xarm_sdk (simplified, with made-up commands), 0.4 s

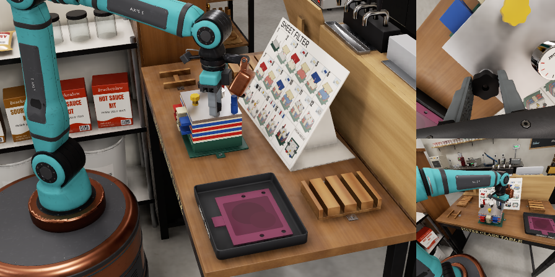R 464 -400 133, 0 0 -100, 64 77 0, 33. Camera -73 -1692 897, 31 79 -52, 92 -39 -4
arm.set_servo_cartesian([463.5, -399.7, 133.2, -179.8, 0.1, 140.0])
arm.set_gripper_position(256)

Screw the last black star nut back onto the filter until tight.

arm.set_servo_cartesian([464.1, -399.9, 133.0, -180.2, -0.1, 80.9])
arm.set_gripper_position(181)
